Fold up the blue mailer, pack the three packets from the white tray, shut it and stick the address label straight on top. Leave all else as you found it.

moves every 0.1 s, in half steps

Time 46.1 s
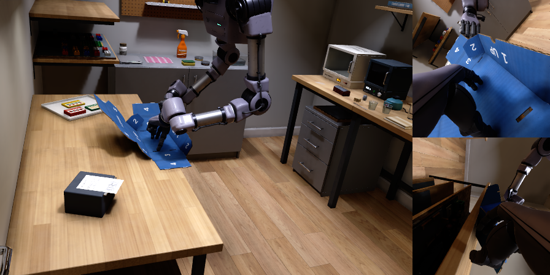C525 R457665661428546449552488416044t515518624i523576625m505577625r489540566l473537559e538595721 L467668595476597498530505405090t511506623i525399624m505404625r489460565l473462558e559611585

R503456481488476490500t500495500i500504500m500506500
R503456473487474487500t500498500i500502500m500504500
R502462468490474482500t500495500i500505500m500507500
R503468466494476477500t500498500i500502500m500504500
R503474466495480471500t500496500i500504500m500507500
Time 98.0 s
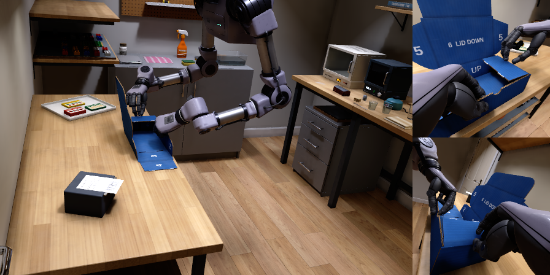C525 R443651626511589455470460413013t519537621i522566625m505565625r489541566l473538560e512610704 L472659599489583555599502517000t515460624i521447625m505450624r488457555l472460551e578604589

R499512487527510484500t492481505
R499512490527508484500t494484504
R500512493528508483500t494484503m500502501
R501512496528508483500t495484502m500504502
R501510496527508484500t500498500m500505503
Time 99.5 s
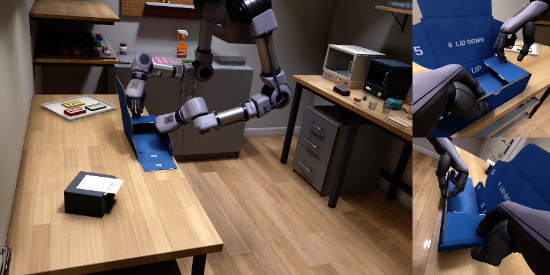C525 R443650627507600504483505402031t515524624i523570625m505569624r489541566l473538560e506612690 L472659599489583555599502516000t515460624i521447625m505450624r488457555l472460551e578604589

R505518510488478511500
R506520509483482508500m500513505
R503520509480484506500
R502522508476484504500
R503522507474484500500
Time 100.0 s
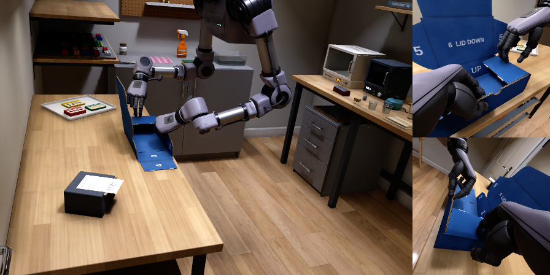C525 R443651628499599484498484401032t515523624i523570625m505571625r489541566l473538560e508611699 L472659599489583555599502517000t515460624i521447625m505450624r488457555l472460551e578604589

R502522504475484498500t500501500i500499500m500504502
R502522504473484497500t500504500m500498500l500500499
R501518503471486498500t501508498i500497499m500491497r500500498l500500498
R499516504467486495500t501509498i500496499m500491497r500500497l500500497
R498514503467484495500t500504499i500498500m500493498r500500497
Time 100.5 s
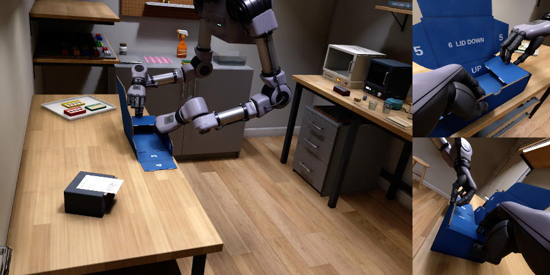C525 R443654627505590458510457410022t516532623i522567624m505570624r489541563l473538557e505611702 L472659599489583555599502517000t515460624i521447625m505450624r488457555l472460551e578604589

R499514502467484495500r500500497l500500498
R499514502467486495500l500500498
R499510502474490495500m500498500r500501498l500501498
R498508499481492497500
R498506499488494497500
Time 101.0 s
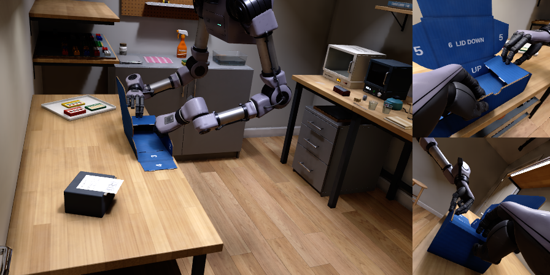C525 R442655627512578438516437424021t515531623i522567625m505568624r488541560l473539555e500611699 L472659599489583555599502517000t515460624i521447625m505450624r488457555l472460551e578604589

R500506500494498498500
Rr500500499l500500499
R501504498
hold
hold
R499504497500492512500t500494501i500501500m500499501r500498507l500499506
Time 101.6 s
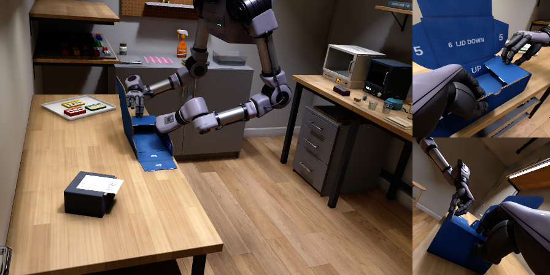C525 R442655627513577437516436425021t515531623i522567625m505568624r488541559l473539554e499611698 L472659599489583555599502517000t515460624i521447625m505450624r488457555l472460551e578604589

R499504494501484524500m500500501 Lm500507496
R498502492503482533500t500495501i500501500m500500501
R501502491504482534500t500497501i500502501m500501501
R504504491512488529500
R505504489519494522500m500501500
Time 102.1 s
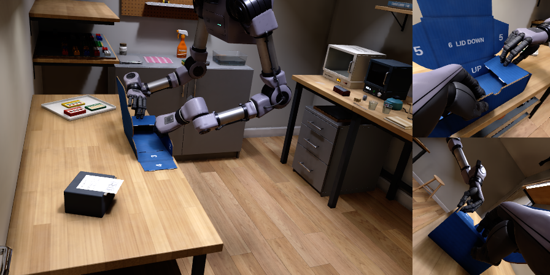C525 R442655625501581441541446426031t515525625i523571626m505569626r489540566l473538560e498611697 L472659599489583555599502517000t515460624i521447625m505450624r488457555l472460551e578604589

R510506488527502517500
R510510488532508514500t500501500i500497500m500499500
R510514492533510512500i500496500
R507516493533508515500i500497499m500498499
R507522493533508515500t500505499i500496499m500498499
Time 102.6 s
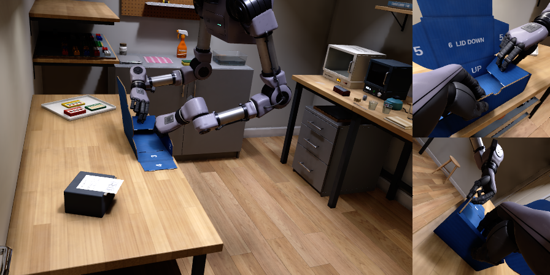C525 R444658623487593465542473413030t515524625i523571626m505569626r489540566l473538560e505612696 L472659599489583555599502517000t515460624i521447625m505449624r488457555l472460551e578604589

R506526494535510513500t501509498i500494499m500497499r500501498l500500498
R504528493535510513500i500495499r500500497
R503530495533508512500m500497499r500500497l500500497
R503524499521506509500t501508498i500495499m500497499r500500497
R502516504509502504500t501510498m500496499r500501498l500500498
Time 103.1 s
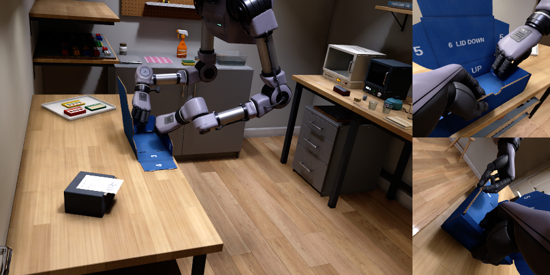C525 R444663623475596491536501407027t515526624i522568625m505567624r489540562l473538556e511612688 L472659599489583555599502517000t515460624i521447625m505449624r488457555l472460551e578604589

R499512509503500499500t502512497
R498510511499498497500i500494499m500495498r500501499
R497508512497498498500t502512497i499493499m500493498l500501499
R497506512495496497500
R497502512491496496500t502511497i499490498m500490497r500500499 Lt503473487i499514494m500510494
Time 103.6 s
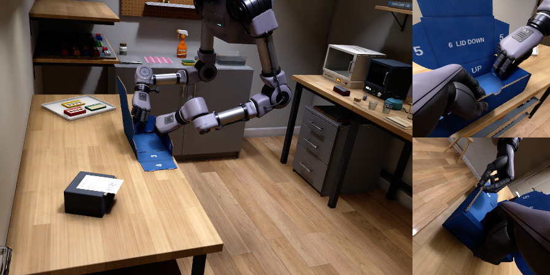C525 R443663624477596488537497407025t515530623i523571626m505569625r488541561l473539555e510612691 L472659599489583555599502517000t515460624i521447625m505449624r488457555l472460551e578604589

R497496512487496494500t502511497i499488497m500489496l500500499
R497492512487496494500t502512497i499487497m500488496r500500499
R495490511491496496500t502512497i499486497
R496492509494496498500t501513496r500501499
Rt501513495i499486496m500488495l500501499
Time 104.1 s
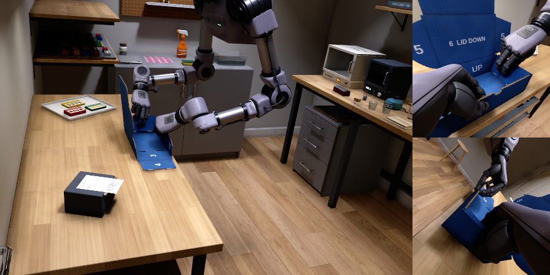C525 R443661625481596478540487409021t516532623i522570626m505568625r488542559l473539554e507612695 L472659599490583554599502516000t517460624i521447625m505450624r488457555l472460551e577604589

Rt501514495r500500499
Rt501515495i499485496m500487495r500500499
Rt501516495i499485496r500500499l500500499
Rt501517494r500501499
Ri499484495m500486494r500501499
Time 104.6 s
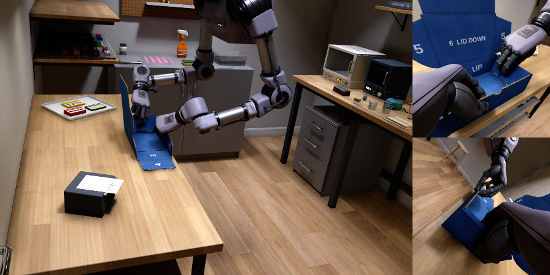C525 R443661625481596477540486409020t516533623i522569626m505567625r488543558l472540552e507612695 L472659599490583554599502516000t517460624i521447625m505450624r488457555l472460551e578604590

R497500501502500501500t501519493r500500499
R498500499503500502500
R499500497503502502500t501520492i499484495m500486494r500500499l500501499
R502502497504502501500
R502502497506500502500 Lt500473487
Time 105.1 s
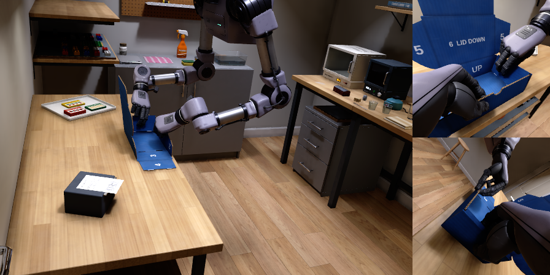C525 R443662625480596481539490408019t515531623i522567625m505565624r488543556l472540551e508612693 L471659599490583554599502516000t517460624i521447625m505450624r488457555l472460551e577604589

R503502495506500502500t501517495i499489497m500490496
R504504493506502502500t501516495i499490497m500491496
R504504493506502502500t501511497i500493499m500494498
R504506493505500503500t500505499i500498500m500499500
R504508493505500503500t500502499i500501500m500501500
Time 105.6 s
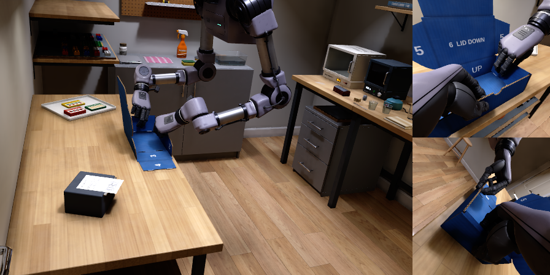C525 R444662624478596485538495408022t515527624i522566625m505564624r488543556l472540551e510612691 L471659599490583555599502516000t516460624i521447625m505450624r488457555l472460551e577604589

R504514493511502505500t500502499i500502500m500502501
R504518493516504505500t500505499i500500499m500500501
R502512497t501505500i500498500m500500501r500497509l501497508
R502506501t502512498i500495499m500497499r500498508l501497507
R499504504497498498500t503522494i499491498m500492497r500499503l500499503
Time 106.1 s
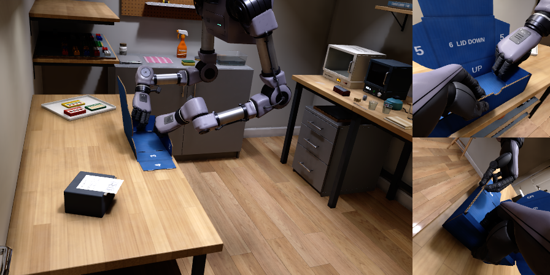C525 R444664623475596493536502407025t514526625i522567625m505566625r489540563l473537558e512612688 L471659599490583555599502516000t516460624i521447625m505450624r488457555l472460551e577604589

R498502506495498497500t504531489i499486496m500487494r500501497l500500498
R497502508493498496500i499486496
R498500506492498497500t504529489i499487496m500488495r500501497l500500498
R498496506491498496500r500501498l500500498
R497492508489498495500r500501498l500501498
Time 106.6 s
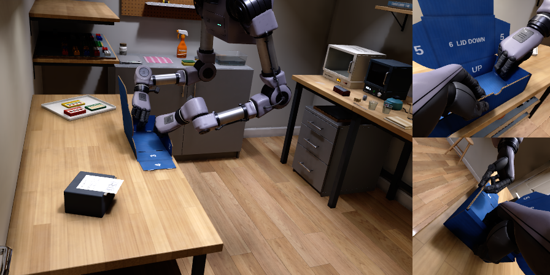C525 R444663625478596486538495408018t514532624i522565625m505564624r488543558l473538554e510612691 L472659599490583554599502516000t516460624i521447625m505450624r488457555l472460551e577604589

R497488508487496494500t504526490i499486496m500487494r500500498l500501498
R497486508487496494500
R496488507491498496500
Rt503524490r500500499l500501499
hold
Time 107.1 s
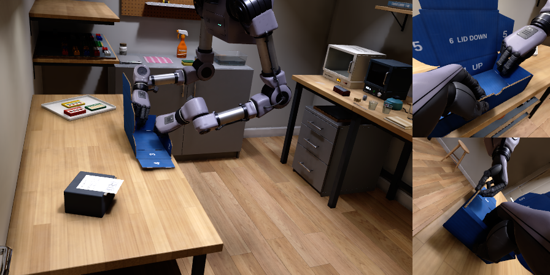C525 R443662625481596478540488409017t515533624i522565625m505564624r488544556l472539552e508612694 L472659599489583555599502516000t516460624i521447625m505449624r488457555l472460551e578604590

R496496502498500499500
hold
Lt499473487
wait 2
R497498501502500501500
R498498499503502502500
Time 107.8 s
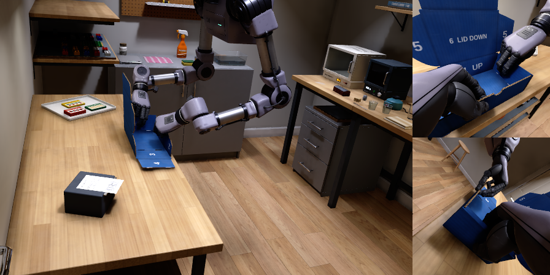C525 R443662625481596479540488409017t515533623i522565625m505564624r488544555l472540552e507612694 L472659599489583555599502516000t516460624i521447625m505449624r488457555l472460551e577604590

R499500497503502502500
R501500496503502502500t502521492l500501499
R502502494506502502500t501518493i499488496m500489495
R504504493506502502500t501513496i499492498m500492497
R504504493506502502500t501505499i500498500m500498500l500499500
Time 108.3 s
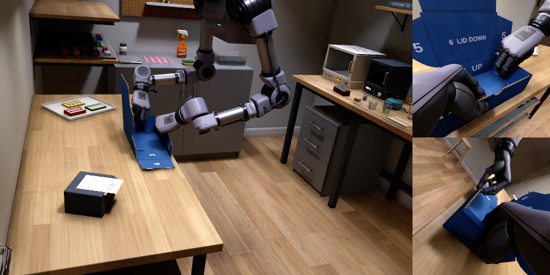C525 R443662624479596484539493408018t514530624i522564625m505562624r488543555l472540551e509612692 L471659599489583555599502516000t516460624i521447625m505449624r488457555l472460551e577604589

R504504493508502503500t501501500i500502501m500502501l500499501
R506508494513504506500i500502500m500502500
R505512496516504505500i500499500m500501501r501497511l501498508
R506510499t501509498i500495499m500498500r500497509
R502504501502500501500t502515496i499492498m500494498r500499504l500499503
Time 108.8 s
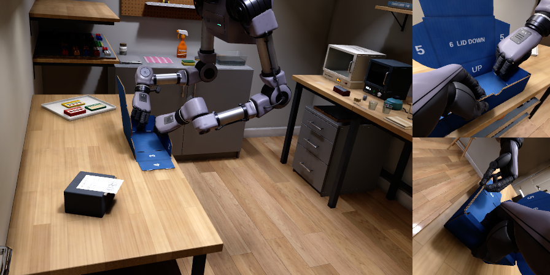C525 R444664624475597493537502407022t515528625i522565625m505564625r489541562l473538558e511612688 L471659599489583555599502516000t516460624i521447625m505449624r488457555l472460551e577604589

R499504504496500499500t503525492i499489496m500490496r500501499l500501498
R498502506492498497500t504532488i499485495m500488495r500501497
R497498508492498495500r500501498l500500498
R497496508488498492500i499489497r500500498l500500498
R498490506486496493500t503528489i499488496r500500498l500500498
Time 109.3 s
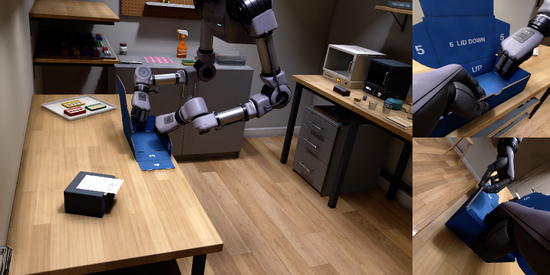C525 R443663625478597486538495408014t515533624i522563625m505561624r488544558l473538554e509612691 L471659599489583555599502516000t516460624i521447625m505449624r488457555l472460551e577604589

R498484506483496494500t503527489m500489495r500500498l500501498
R498486506486496496500i499487495l500501498
R498490503492498497500
Rt503528489i499485495m500486494r500499499l500501498
hold
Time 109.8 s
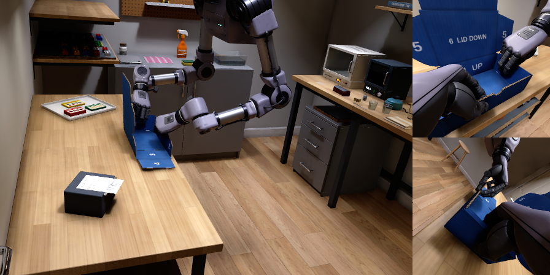C525 R444662625481596478540488409013t515534624i522562625m505561625r488544557l472540551e508612694 L472659599489583555599502517000t516460624i521447625m505449624r488457555l472460551e578604590

hold
hold
R498500499511502505500t502525489i499486495
R499506494524504511500t502522491i499488496m500489494
R501510496528506511500t501519493i499489496m500490495
R502514497525506509500t501517493i499491497m500491496
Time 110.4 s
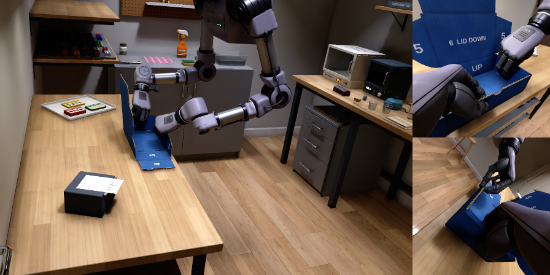C525 R443663625475597491539501408012t515534624i522562625m505560624r488543556l472540551e510612690 L471659599489583555599502516000t516460624i521447625m505449624r488457555l472460551e577604589

R502522501516502505500t501517494i499492498m500493497
R503528502t501516494i500493498
R502528504t502516495m500495499
R502526504
Rm500495499
